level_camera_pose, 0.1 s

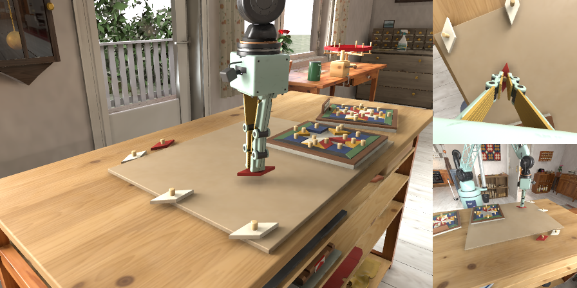R 86 304 711, 0 100 0, -36 0 93, 11. Camera 1198, -1 35 94, 100 2 0
R521576428500600500464500593011

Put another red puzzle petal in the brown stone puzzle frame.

R525569432500600500460500592000
